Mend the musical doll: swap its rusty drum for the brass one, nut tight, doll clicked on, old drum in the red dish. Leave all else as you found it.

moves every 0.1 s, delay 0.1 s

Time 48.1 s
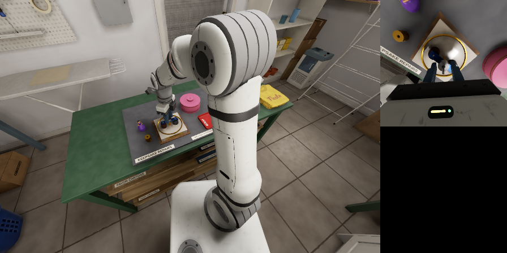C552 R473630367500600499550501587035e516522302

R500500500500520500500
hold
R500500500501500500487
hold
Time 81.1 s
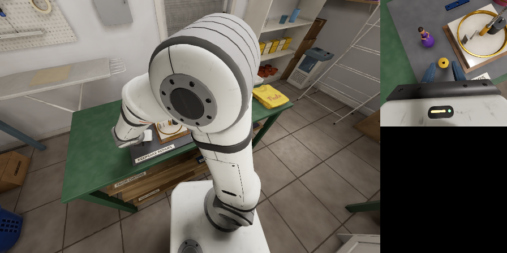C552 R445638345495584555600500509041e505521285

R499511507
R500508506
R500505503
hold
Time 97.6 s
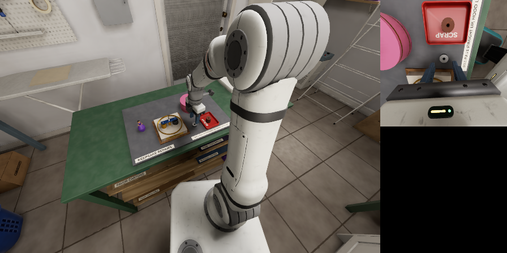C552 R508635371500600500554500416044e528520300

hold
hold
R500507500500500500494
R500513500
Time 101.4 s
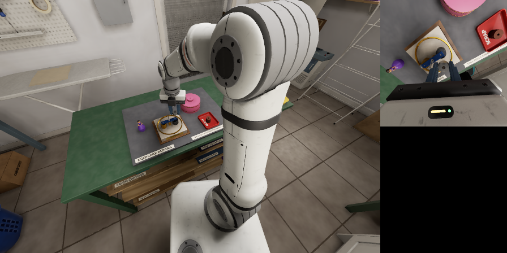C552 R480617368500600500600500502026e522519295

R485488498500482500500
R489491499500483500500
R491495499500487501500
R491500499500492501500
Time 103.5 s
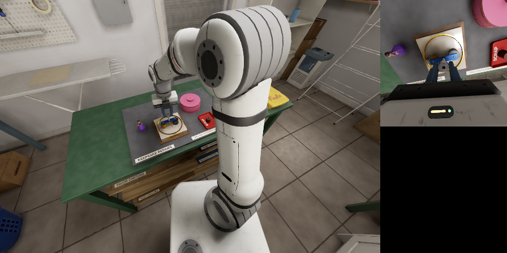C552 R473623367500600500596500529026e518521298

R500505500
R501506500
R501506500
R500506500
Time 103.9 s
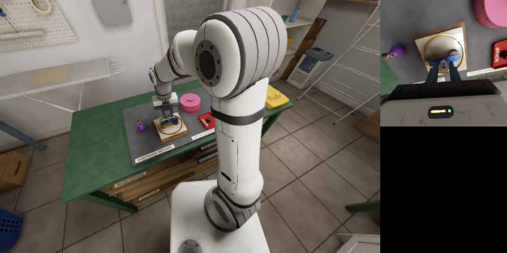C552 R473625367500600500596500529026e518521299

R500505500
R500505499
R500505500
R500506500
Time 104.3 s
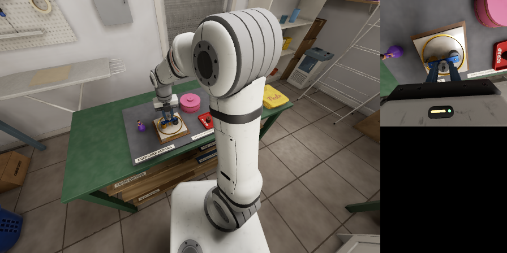C552 R473627367500600501596500529026e517521300

R500508500
hold
hold
R500502500500508500500
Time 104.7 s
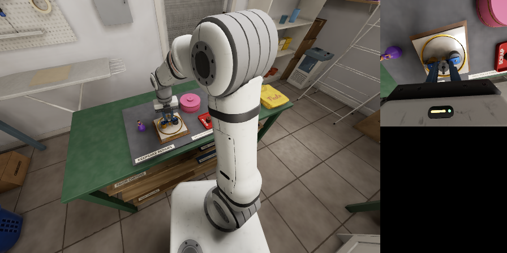C552 R473629367500600500596500529025e516522301

R500502500500518500500
R500502500499534499500
R500502500500547499500
R500502500500554500500
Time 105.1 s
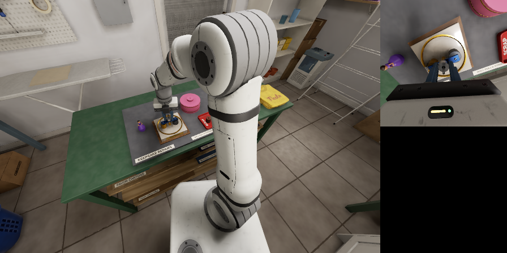C552 R473629367500600500600500495025e516522301

R500502500500556500500
R500502500500556499500
R500502500500556499500
R500502500500556499500
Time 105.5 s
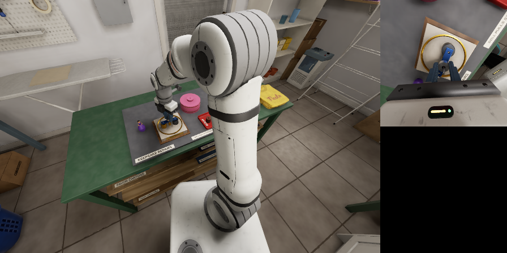C552 R473629367500600500566500425025e516522301

R500502500500557500500
R500502500500557500500
R500502500500556499500
R500502500500556499500
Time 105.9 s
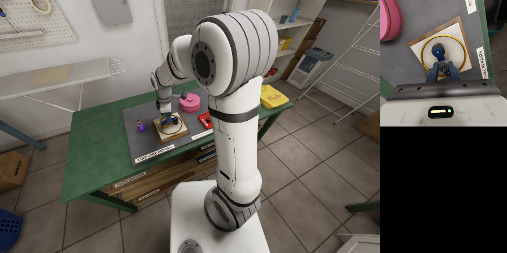C552 R473629367500600500492500400025e516522301

R500502499500556500500
R500502500500556500500
R500502500499556500500
R500502500500556500500
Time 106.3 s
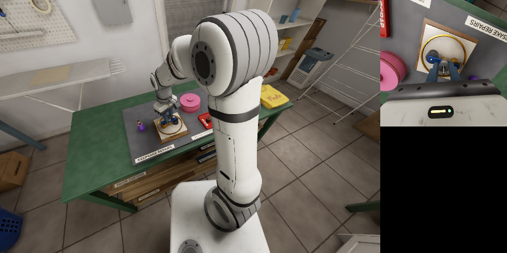C552 R473630367500600500423500437025e516522301

R500502500500557499500
R500502500500557500500
R500502499500556500500
R500502499500556500500
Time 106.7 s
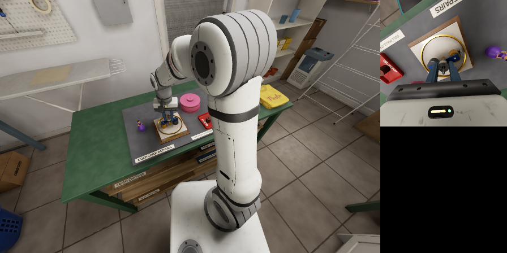C552 R473630367500600501401500512025e516522301

R500502499500556500500
R500501500500556499500
R500501500500556499500
R500501499500556500500
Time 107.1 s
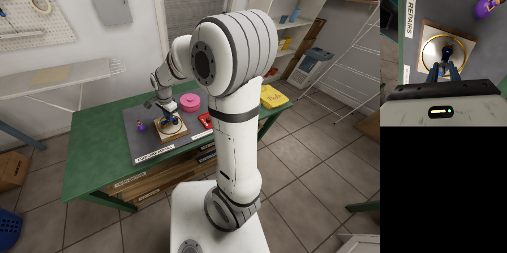C552 R473630367500600501440500580025e516522301

R500501499500556500500
R500501499500557500500
R500501500500557500500
R500501500500556500500
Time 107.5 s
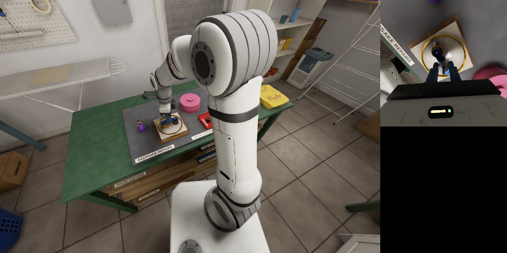C552 R473630367500600501516500599025e516522301

R500501500500552500500
R500501500500534500500
hold
hold
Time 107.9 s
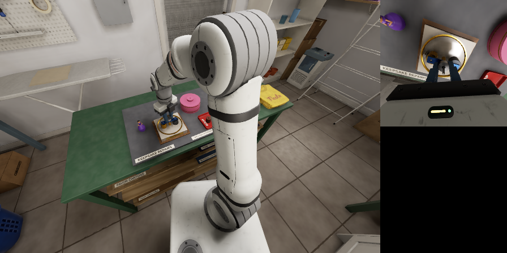C552 R473630367500600500569500573025e516522301

hold
R500501500499500500510
hold
hold
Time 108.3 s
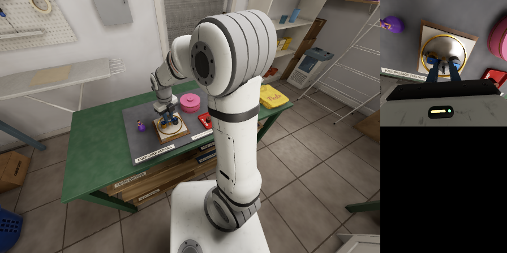C552 R473630367500600500569500572026e516522302

R500501500500500500500
hold
hold
R500499499500496500500
R500499500500488500500
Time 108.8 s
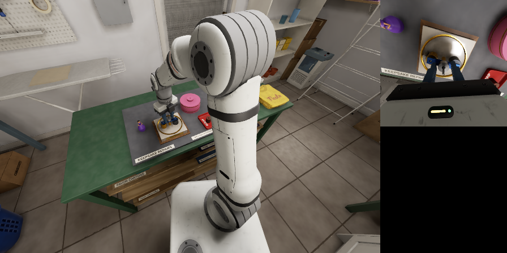C552 R473630367500600500569500573035e516522301

R500499500500475500500
R500500500500459500500
R500500500500448500500
R500500500500444500500
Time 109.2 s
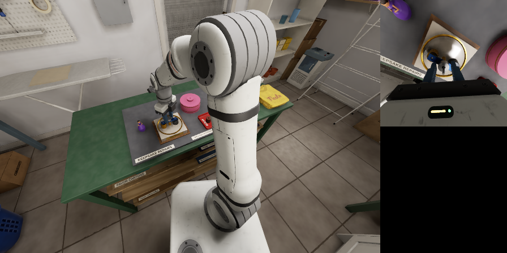C552 R473630367500600500531500595035e516522301

R500500500500444501500
R500500500500444501500
R501499500500444500500
R500500500500444500500
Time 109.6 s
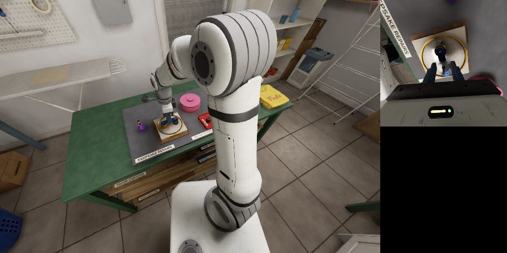C552 R473630367500600500452500588035e516522301

R500500500499444500500
R500500500499444500500
R500500500500444500500
R500500499500444501500
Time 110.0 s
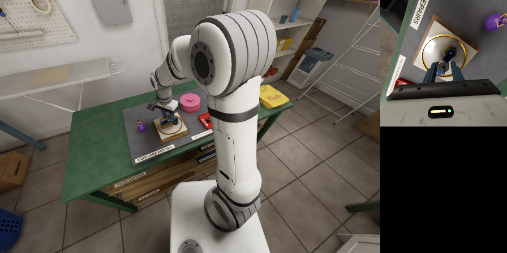C552 R473630367500600500403500525035e516522301

R500499499500444501500
R500499500500444500500
R500500500500444500500
R500500500500444500500
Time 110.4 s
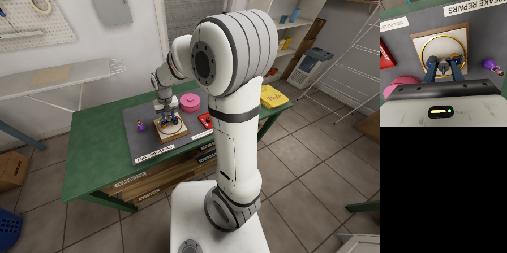C552 R473630367500600500415500447035e516522301

R501500500500444500500
R500500500500444500500
R500500500500444500500
R500500500500444500500
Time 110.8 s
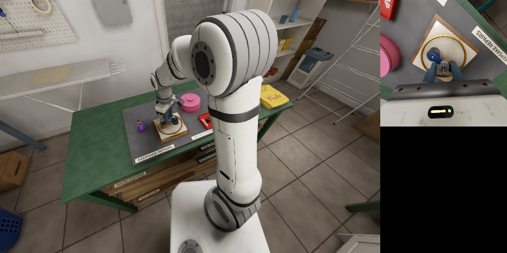C552 R473630367500600500480500402035e516522301

R500500500500444500500
R500500500499444500500
R500500500499444501500
R500500500500444501500
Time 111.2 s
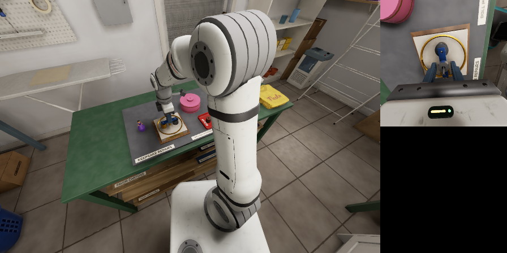C552 R473630367500600499557499418035e516522302

R500499500500444501500
R500499500500444500500
R500500500500444500500
R500500500500443501500
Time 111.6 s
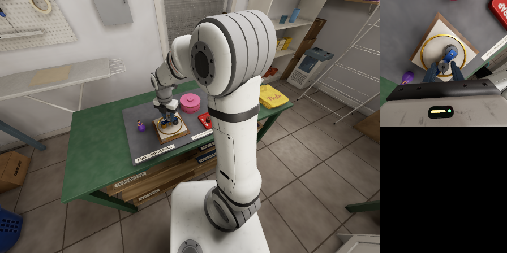C552 R473630367500600500599500485035e516522301

R500500500500456501500
R500500500500478500500
hold
hold
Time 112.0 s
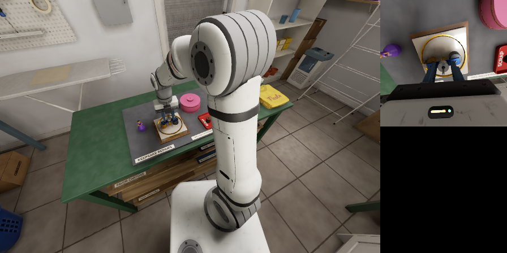C552 R473630367500600500594500535035e516522302

R500500500500500500486
hold
hold
hold
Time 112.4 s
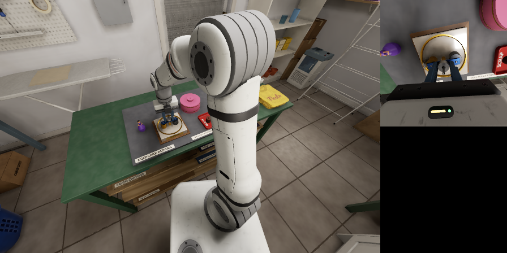C552 R473630367500600500594500535026e516522302

hold
R500499500500500500494
R500500500500504500500
R500501500500512500500
R500501500500526500500
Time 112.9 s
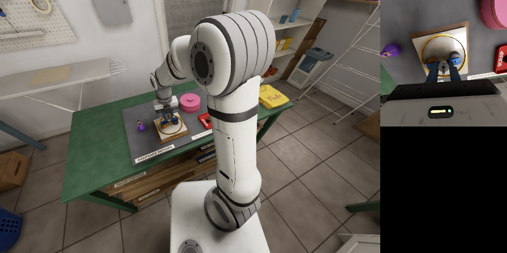C552 R473630367500600500596500528026e516522302

R500501500500541500500
R500501500501552500500
R500501500501556499500
R500501500500556499500
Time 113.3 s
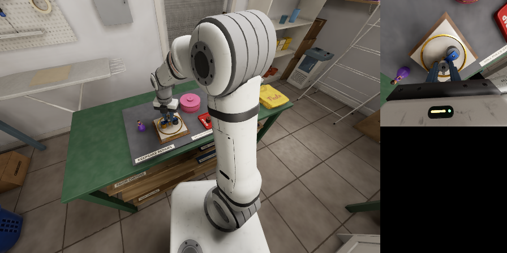C552 R473630367500600500592500461026e516522302

R501501500500556500500
R501501500500557500500
R501501500500557499500
R501501500500556499500
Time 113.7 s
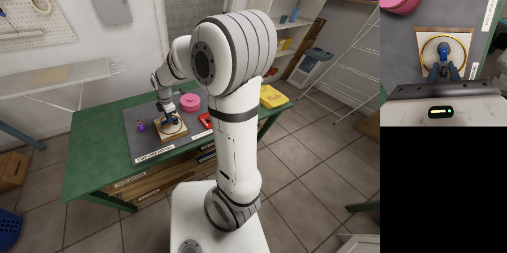C552 R473630367500600500535500406026e516522301

R501501500500556500500
R500500499500556500500
R500500499500556500500
R500500500500556500500
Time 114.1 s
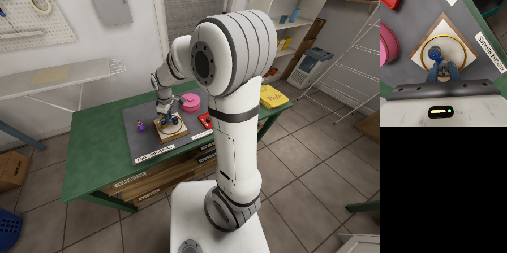C552 R473630367500600500456500410025e516522301

R500500500500556500500
R500500500500556500500
R500500500500556500500
R500500500500556500500
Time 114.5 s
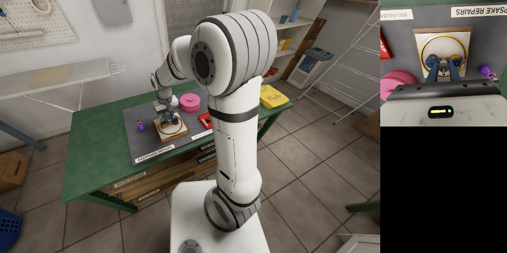C552 R473630367500600501405500470025e516522301

R500500500500557500500
R500500500500557499500
R500500500500556499500
R500500500500556500500
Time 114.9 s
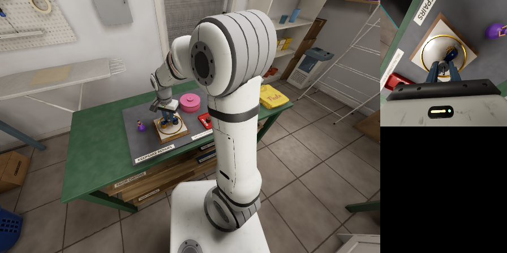C552 R473630367500600500413500549025e516522301

R500500500500556500500
R500500500500556500500
R500500500500556500500
R500500500500556499500
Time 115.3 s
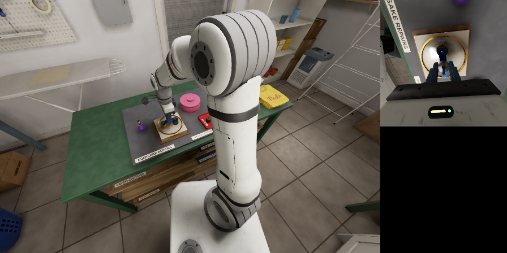C552 R473630367500600500476500597025e516522301

R501500500500556499500
R500500499500557500500
R500500499500557500500
R500500499500544500500
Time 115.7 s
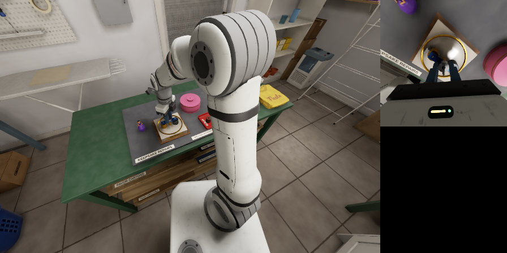C552 R473630367500600500554500584025e516522301

R500500499500522500500
hold
hold
R500500499500500500510
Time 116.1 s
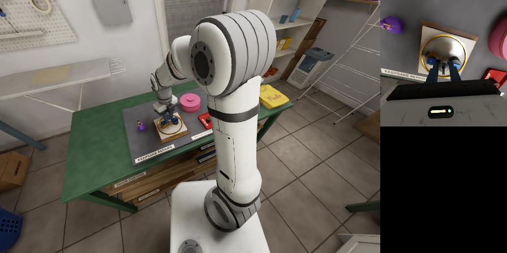C552 R473630367500600500570500572025e516522301

hold
hold
hold
R500499500500498500500
R501499501500492500500
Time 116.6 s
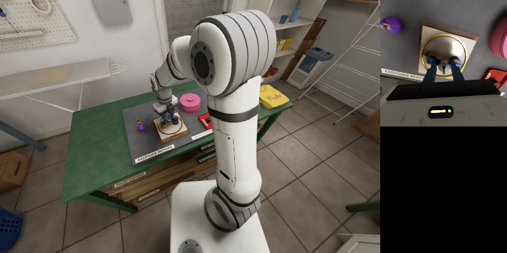C552 R473630367500600500570500572035e516522301

R500499500500483500500
R500500500500466500500
R500500500500452500500
R500500500500446500500
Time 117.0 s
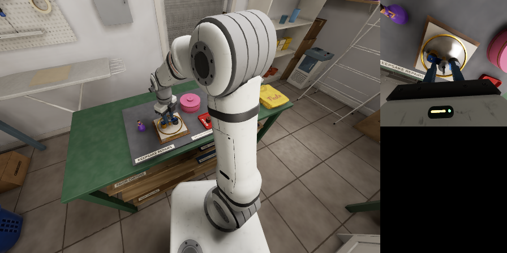C552 R473630367500600500540500592035e516522301

R500500500500444500500
R500500500500443500500
R500500500499444500500
R500500500499444500500
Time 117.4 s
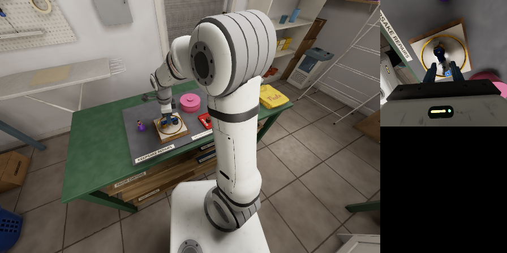C552 R473630367500600501461500592035e516522301

R500500500500444501500
R500499500500444501500
R501499500500444500500
R500500500500444500500
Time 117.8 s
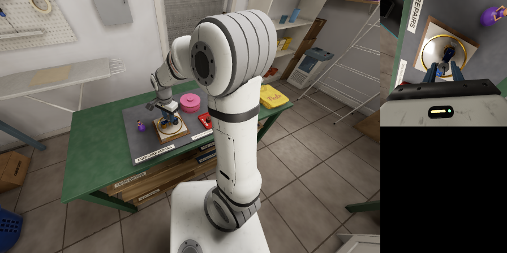C552 R473630367500600500406500535035e516522301

R500500500500444500500
R500500500499444500500
R500500500499443500500
R500500500500443500500
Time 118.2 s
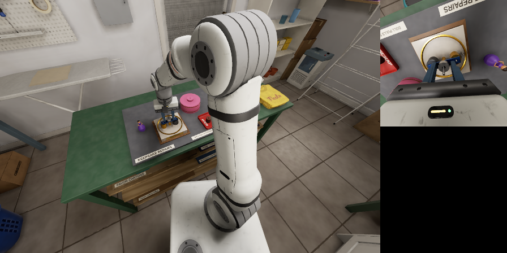C552 R473630367500600500410500456035e516522302

R500499499500444501500
R500500499500444501500
R500500500500444500500
R500500500500444500500
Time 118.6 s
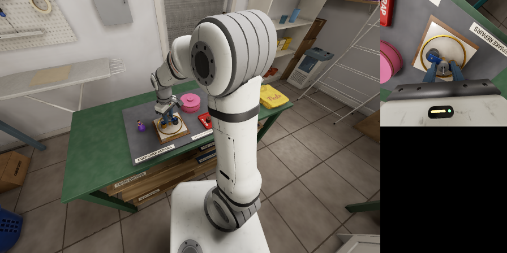C552 R473630367499600500471500404035e516522301

R500500500500444500500
R500500500500444500500
R500500500500444500500
R500499500500444501500
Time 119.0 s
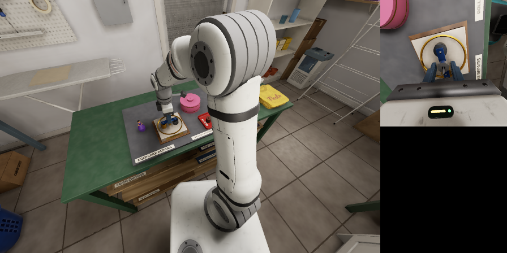C552 R473630367500600500549500413035e516522301

R500500500500444501500
R500500500500444500500
R500500500500443500500
R500499500500443500500
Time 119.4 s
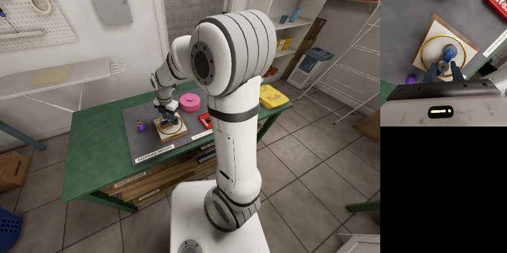C552 R473630367500600500597500476035e516522302

R501499500500448500500
R500500500500467500500
R500500500500487500500
hold
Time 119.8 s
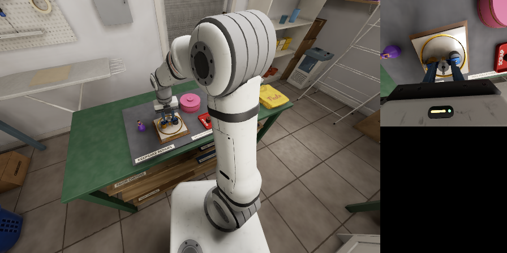C552 R473630367501600500594499535035e516522301

R500500500500500500486
hold
R500500500
hold
